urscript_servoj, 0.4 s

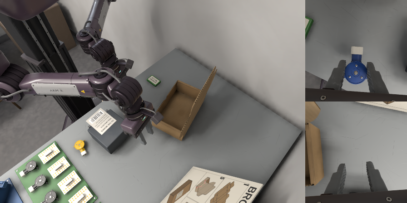R joints 7 5 -26 92 26 -82 1, 520 -134 117, 29 -7 -95, -2 -100 7, 35. L joints -2 18 -67 103 55 -74 19, 321 26 61, 33 3 -95, 10 -100 0, 36. Torso joints 886. Base. Camera 679 -349 749, -28 46 -84, 87 50 -2
servoj([0.1284, 0.0928, -0.4572, 1.6118, 0.4504, -1.4395, 0.0197]) # right
rq_move(173) # right
servoj([-0.0272, 0.3070, -1.1745, 1.7983, 0.9678, -1.2904, 0.3369]) # left
rq_move(173) # left
set_torso([0.886])
set_base([0.000, 0.000, 0.0000])

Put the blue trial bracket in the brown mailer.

servoj([0.0095, 0.3203, -1.2167, 1.8160, 1.0133, -1.3272, 0.3303]) # left
rq_move(195) # left
